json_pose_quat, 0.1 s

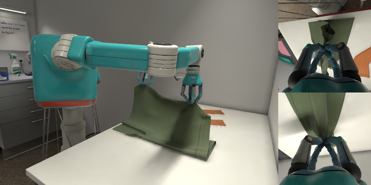R 530 -283 976, -3 -10 -99, 93 -36 1, 2, tips 0 -9 120, 5 0 118, 0 6 118, -8 0 119. L 384 -21 1012, -30 -19 -94, 15 96 -25, 5, tips 0 10 120, 5 0 117, 0 -8 118, -8 0 119. Base. Camera 106 -941 1177, 26 94 -21, 96 -26 2
{"right": {"position": [0.530, -0.283, 0.976], "rotation": [0.033, 0.825, 0.563, -0.041], "gripper": 0.002, "thumb": [0.000, -0.009, 0.120], "index": [0.005, 0.000, 0.118], "middle": [0.000, 0.006, 0.118], "ring": [-0.008, 0.000, 0.119]}, "left": {"position": [0.384, -0.021, 1.012], "rotation": [0.141, -0.093, -0.979, 0.112], "gripper": 0.005, "thumb": [0.000, 0.010, 0.120], "index": [0.005, 0.000, 0.117], "middle": [0.000, -0.008, 0.118], "ring": [-0.008, 0.000, 0.119]}, "base": [0.000, 0.000, 0.000]}

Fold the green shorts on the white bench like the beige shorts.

{"right": {"position": [0.513, -0.299, 0.993], "rotation": [0.037, 0.824, 0.563, -0.050], "gripper": 0.000, "thumb": [0.000, 0.010, 0.106], "index": [-0.020, 0.000, 0.098], "middle": [0.000, -0.019, 0.098], "ring": [0.018, 0.000, 0.098]}, "left": {"position": [0.363, -0.040, 1.033], "rotation": [0.165, -0.092, -0.973, 0.131], "gripper": 0.000, "thumb": [0.000, -0.009, 0.106], "index": [-0.017, 0.000, 0.099], "middle": [0.000, 0.016, 0.099], "ring": [0.017, 0.000, 0.099]}}
